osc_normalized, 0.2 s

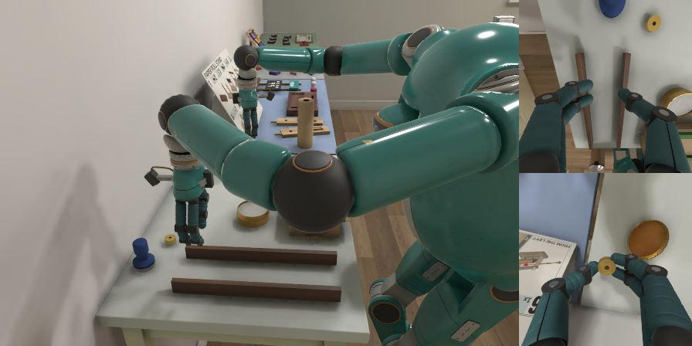R 529 -326 91, 0 0 -100, -33 94 0, 15, tips 0 -17 145, 12 15 146, -12 16 146. L 541 213 110, -1 0 -100, -2 -100 0, 35, tips 0 27 145, 12 -26 147, -12 -26 146. Base. Camera 323 792 563, 14 -87 -48, -99 -14 -3

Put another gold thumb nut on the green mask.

[0.000, 0.000, 0.000, 0.000, 0.000, 0.000, 0.99, 0.000, 0.000, 0.000, 0.000, 0.000, 0.000, 0.000, 0.000, 0.000, 0.000, 0.000, 0.000, 0.000, 0.000, 0.000, 0.43, 0.000, 0.000, 0.000, 0.000, 0.000, 0.000, 0.000, 0.000, 0.000, 0.040, 0.107, -0.150]
